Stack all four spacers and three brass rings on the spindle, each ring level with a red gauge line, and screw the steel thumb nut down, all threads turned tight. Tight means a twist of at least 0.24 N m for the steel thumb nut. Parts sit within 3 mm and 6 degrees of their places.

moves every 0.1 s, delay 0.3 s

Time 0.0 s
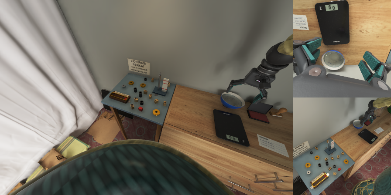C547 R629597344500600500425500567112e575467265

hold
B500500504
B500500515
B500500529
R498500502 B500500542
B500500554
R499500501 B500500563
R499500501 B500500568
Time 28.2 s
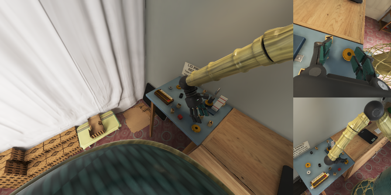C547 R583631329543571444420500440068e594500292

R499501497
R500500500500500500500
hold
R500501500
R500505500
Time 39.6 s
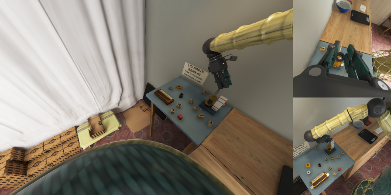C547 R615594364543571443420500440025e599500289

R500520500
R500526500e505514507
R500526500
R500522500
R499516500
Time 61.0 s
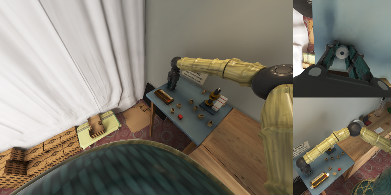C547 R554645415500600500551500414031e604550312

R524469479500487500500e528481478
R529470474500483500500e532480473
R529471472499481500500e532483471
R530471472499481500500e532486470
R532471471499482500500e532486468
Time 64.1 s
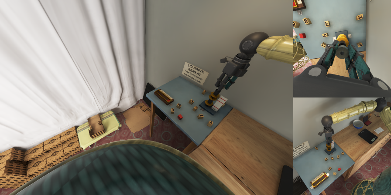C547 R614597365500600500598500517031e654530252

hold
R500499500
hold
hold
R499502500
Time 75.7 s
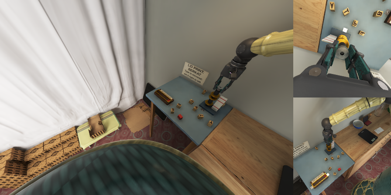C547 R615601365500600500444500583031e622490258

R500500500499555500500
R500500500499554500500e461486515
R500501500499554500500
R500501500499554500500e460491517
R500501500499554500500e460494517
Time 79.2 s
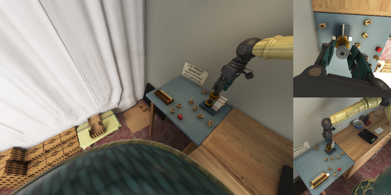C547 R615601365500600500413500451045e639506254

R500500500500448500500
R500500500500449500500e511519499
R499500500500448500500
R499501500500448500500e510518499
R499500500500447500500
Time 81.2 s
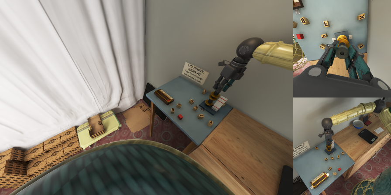C547 R614601365500600500598500518031e656533253

R500500500500550500500e496489500
R500500500500552500500
R500500500500552500500e493485500
R500500500500552500500
R500500500500552500500e493486501
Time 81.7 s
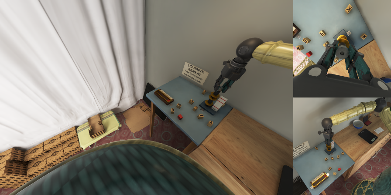C547 R614602365500600500592500460031e654530253

R500500500500553500500
R500500500500552500500e491483501
R500500500500552500500
R500500500500553500500e488482502
R500500500500552500500
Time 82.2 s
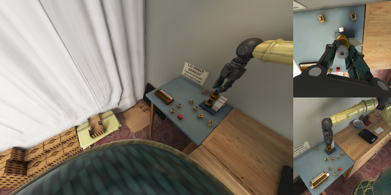C547 R614602365500600500516500401031e650521253

R500500500499552500500e487481503
R500500500499553500500
R500500500499554500500e484480504
R500500500499555500500
R500500500499555500500e480478505
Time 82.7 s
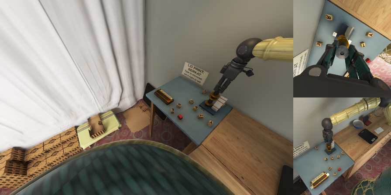C547 R615602365500600501426500433031e644511253

R500500500499555500500
R500500500500555500500e476478506
R500500500500555500500
R500500500500555500500e473478508
R500500500499554500500
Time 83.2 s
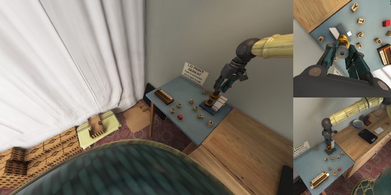C547 R615602365500600500402500521031e633499256

R500501500499554500500e469479510
R500501500499555500500
R500501500499555499500e464482512
R500501500499555499500
R500501500499555500500
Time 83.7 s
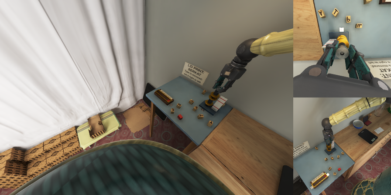C547 R615602365499600501479499598031e618487260

R500501500499554500500e460487516
R500501500498554499500e460490517
R500501500498554500500
R500501501499547500500
R500501501499527500500
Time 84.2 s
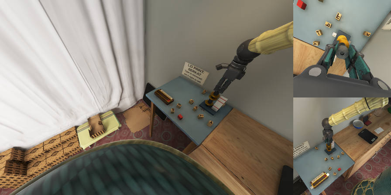C547 R615601365500600501575499567031e598477266

R500501501499509500500
hold
hold
R500501500500499500514
hold
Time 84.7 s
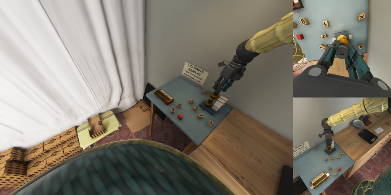C547 R615601365500600500599500516031e583475272

hold
hold
R499499500500492500500e508501497
R500499500500471500500
R501500500500453500500e536506486
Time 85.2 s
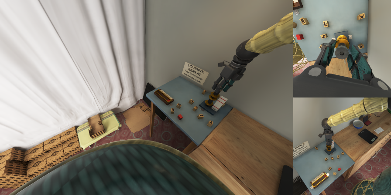C547 R615602365500600500599500517045e583475272

R500500500500447500500e542509485
R499500500500446500500
R499500500500445500500e540514486
R500500500500445500500
R501500500500445500500e539518487
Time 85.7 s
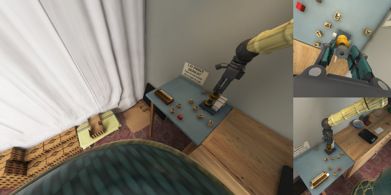C547 R615602365500600500564500577045e596478267

R500500500500446501500
R499500500500446501500e534521490
R499500501500446500500
R500500500500446500500e530523491
R499500500500445500500
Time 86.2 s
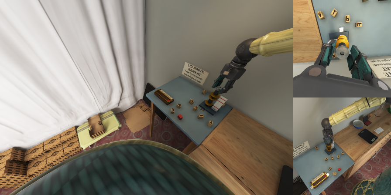C547 R615602365500600500465500594045e617486260

R500500500500445500500e527524493
R499500500500445501500
R500500500500446501500e523523495
R500500500500446500500
R500501500500445500500e518523496
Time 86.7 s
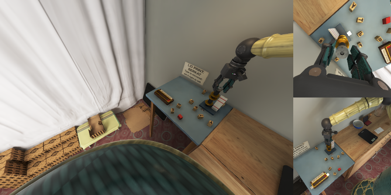C547 R614601365500600500401500516045e633498256

R499501500501446500500
R500500500501446500500e516522497
R499499500500448500500
R499500500500448500500e513520499
R500501500500448500500
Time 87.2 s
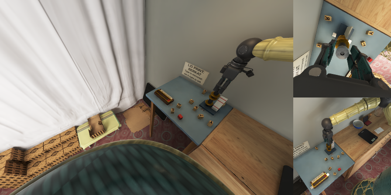C547 R614602365500600500436500423045e643510253

R500501500500448500500e510518499
R500500500500448500500e510519499
R499500500500448500500
R499500500500448500500e507515500
R499500500500448500500e508517500
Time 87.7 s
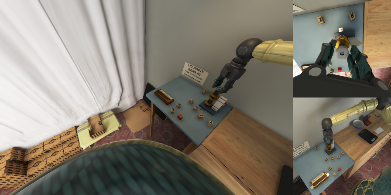C547 R614602365500600500530500405045e650521253

R500500500500448500500
R500500500500449500500e506514499
R499500500501449500500
R500500500500462500500e504511500
R500500500500483500500
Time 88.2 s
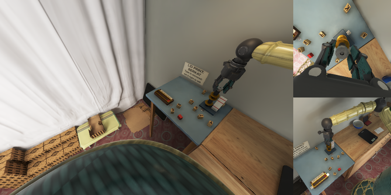C547 R614602365500600500596500474045e654530253

hold
R499499500500500500479
hold
hold
hold
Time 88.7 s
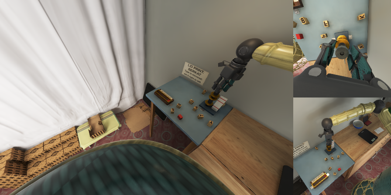C547 R614602365500600500598500518045e656535253

R500500500500501500500
R500500500500514500500
R500500500500536500491e497492500
R500500500500549500500
R500500500500552500500e494486500
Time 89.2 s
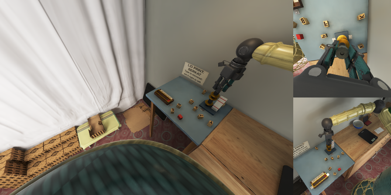C547 R614602365500600500599500515031e656534253

R500500500500552500500
R500500500500552500500e493485501
R500500500500553500500
R500500500500553500500e492485501
R500500500500553500500
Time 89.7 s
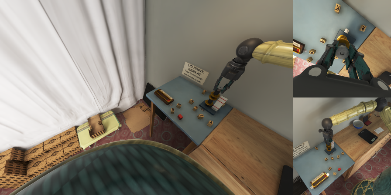C547 R614602365500600500571500430031e653527253

R500500500500552500500e491483501
R500500500500552500500
R500500500500552500500e488482502
R500500500499552500500
R500500500499553500500e486481503
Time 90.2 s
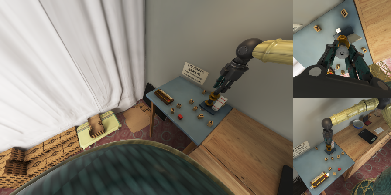C547 R614602365500600500479500402031e648518253

R500500500499553500500
R500500500499553500500e484480504
R500500500499553500500
R500500500500552500500e481479505
R500500500500553500500
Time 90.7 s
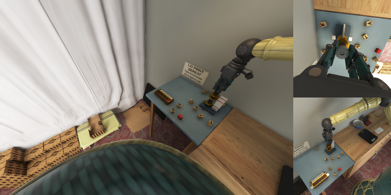C547 R614602365500600500406500466031e641507254

R500500500500553500500e477479506
R500500500500552500500
R500500500499553500500e473479508
R500500500499553500500
R500500500499552500500e469480510
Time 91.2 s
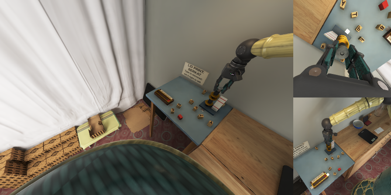C547 R615602365500600500415500553031e630496256

R500500500499552499500
R500500500499552499500e465482512
R500500500499553499500
R500500500499553500500e462486514
R500500500498552500500
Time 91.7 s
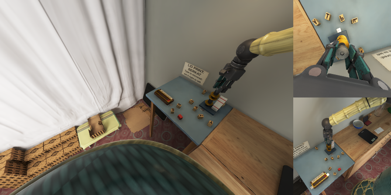C547 R615602365499600501509499600031e614484261

R500501500498552500500e461490517
R500501500498548500500
R500501500499541500500e470495513
R500501500499534499500
R500500500500525499500
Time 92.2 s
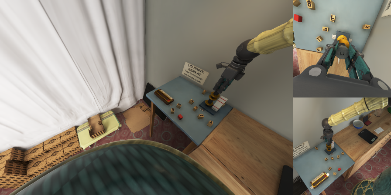C547 R615602365500600501589500546031e594477268

R500500500500516500500
R500500500500508500500
hold
hold
R500500500500503500517
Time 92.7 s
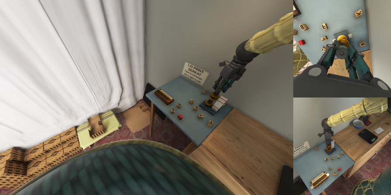C547 R615602365500600500600500502031e582475273

Re501501500
hold
R500500500
hold
hold
R500493500500500500540
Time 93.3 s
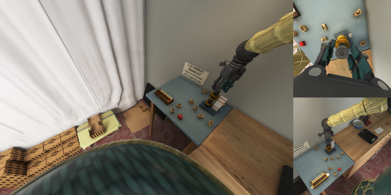C547 R615602365500600500600500500048e582475273

R500484500500500500540
R499472500500500500540
R499464499499500500540e495488486
R500463500500500500540e496489486
R500468500500500500540e496491488
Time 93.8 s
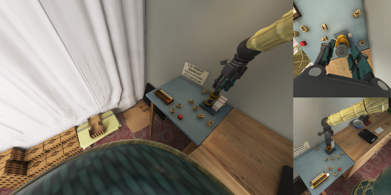C547 R615598365500600500600500500048e580474272

R500477500500500500539
R500485501
R500493501
hold
hold
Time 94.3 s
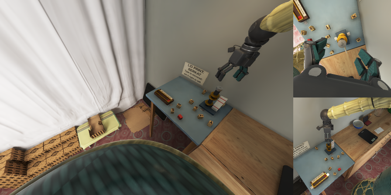C547 R615582365500600500600500499091e578468265

hold
hold
hold
hold
hold
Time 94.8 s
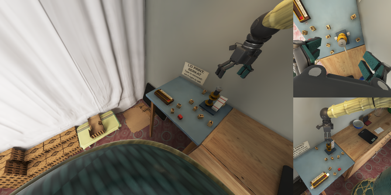C547 R615579365500600500600500499112e578468264

hold
hold
hold
hold
hold
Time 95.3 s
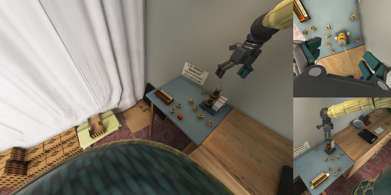C547 R615579365500600500600500499112e578468264

done
